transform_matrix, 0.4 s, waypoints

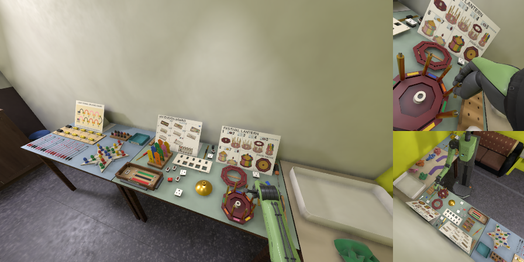R 556 -273 902, 1 0 -100, 94 -34 1, 0, tips 16 37 123, 24 54 125, 7 51 124, -10 43 56. Base. Camera 134 9 1610, 82 8 -57, 10 -99 0
matrix: 0.336 0.942 0.015 0.556 0.942 -0.336 -0.002 -0.273 0.003 0.015 -1.000 0.902; gripper: 0.000; thumb: 0.016 0.037 0.123; index: 0.024 0.054 0.125; middle: 0.007 0.051 0.124; ring: -0.010 0.043 0.056
base: 0.000 0.000 0.000

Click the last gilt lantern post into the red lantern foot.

matrix: 0.340 0.940 -0.001 0.555 0.940 -0.340 0.000 -0.273 0.000 -0.001 -1.000 0.899; thumb: 0.016 0.040 0.123; index: 0.023 0.054 0.125; middle: 0.006 0.051 0.123
base: 0.000 0.000 0.001
